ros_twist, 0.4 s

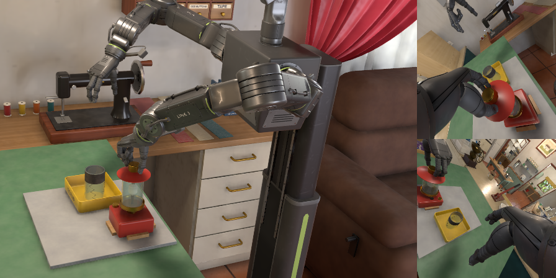R 474 -200 1149, 0 0 -100, 87 50 0, 78, tips 13 -6 105, 20 85 105, 5 84 105, -8 34 55, -18 32 50. L 466 89 1063, 0 0 -100, -32 95 0, 37, tips 12 -14 105, 20 -64 105, 5 -64 105, -8 -34 55, -19 -34 49. Base. Camera 906 1367 1793, -41 -81 -42, -91 40 11

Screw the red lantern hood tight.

right_twist: {linear: {x: 0.000, y: -0.003, z: 0.000}, angular: {x: 0.00, y: 0.00, z: 0.00}}
right_gripper: {position: 0.078}
right_thumb: {thumb_x: 0.000, thumb_y: 0.000, thumb_z: 0.000}
right_index: {index_x: 0.000, index_y: 0.000, index_z: 0.000}
right_middle: {middle_x: 0.000, middle_y: 0.000, middle_z: 0.000}
right_ring: {ring_x: 0.000, ring_y: 0.000, ring_z: 0.000}
right_little: {little_x: 0.000, little_y: 0.000, little_z: 0.000}
left_twist: {linear: {x: -0.002, y: -0.002, z: 0.000}, angular: {x: 0.01, y: 0.00, z: 0.74}}
left_gripper: {position: 0.037}
left_thumb: {thumb_x: 0.000, thumb_y: 0.000, thumb_z: 0.000}
left_index: {index_x: 0.000, index_y: 0.000, index_z: 0.000}
left_middle: {middle_x: 0.000, middle_y: 0.000, middle_z: 0.000}
left_ring: {ring_x: 0.000, ring_y: 0.000, ring_z: 0.000}
left_little: {little_x: 0.000, little_y: 0.000, little_z: 0.000}
cmd_vel: {linear: {x: 0.000, y: 0.000}, angular: {z: 0.000}}
